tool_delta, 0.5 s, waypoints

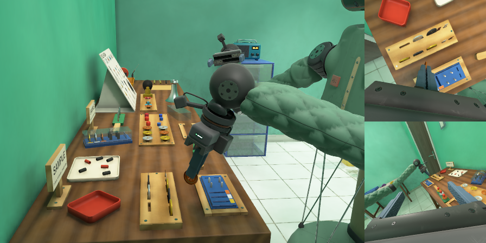R 165 122 1285, -23 7 -97, -95 19 24, 110. L 29 301 670, -33 93 15, 51 5 86, 2. Base. Camera 383, 1 27 96, 100 -2 0

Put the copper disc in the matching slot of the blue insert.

R500500500 L466554493523508439498 B500500500
